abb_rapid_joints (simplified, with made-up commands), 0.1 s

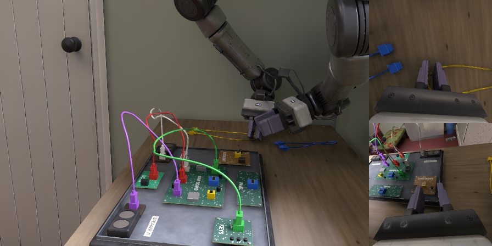R joints 9 5 -38 59 71 -93 59, 236 0 101, -70 59 -40, 65 76 0, 30. L joints 36 9 -85 36 -97 66 -138, 369 116 20, -47 -17 -87, -34 94 0, 14. Torso joints 614. Base. Camera -476 -478 344, 66 70 -27, 73 -68 1
T_ROB_R: MoveAbsJ [8.7,4.8,-38.0,58.8,71.4,-93.4,58.8], v10, fine, tool0;
T_ROB_R: g_MoveTo 29.9;
T_ROB_L: MoveAbsJ [35.5,9.0,-84.6,35.5,-96.9,65.6,-138.1], v10, fine, tool0;
T_ROB_L: g_MoveTo 13.8;
Set_torso [614.5];
Set_base [0.0,0.0,0.0];

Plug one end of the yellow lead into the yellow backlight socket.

T_ROB_R: MoveAbsJ [8.6,4.9,-38.0,59.0,71.4,-93.4,58.9], v10, fine, tool0;
T_ROB_L: MoveAbsJ [35.4,8.9,-84.5,34.9,-96.8,65.5,-138.6], v30, fine, tool0;
T_ROB_L: g_MoveTo 0.0;
